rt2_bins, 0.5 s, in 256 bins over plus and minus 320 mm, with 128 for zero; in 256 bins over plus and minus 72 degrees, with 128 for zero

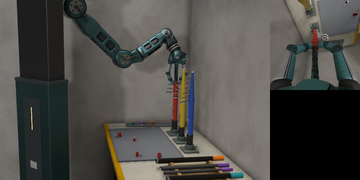R 486 -329 289, 0 0 -100, -3 100 0, 19, tips 0 -17 152, 16 9 152, -15 9 152. Base. Camera -1062 -1232 548, 79 59 -17, 61 -80 1

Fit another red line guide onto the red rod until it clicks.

0 128 128 132 128 128 128 206 128 126 128 129 129 128 126 129 128 128 128 128
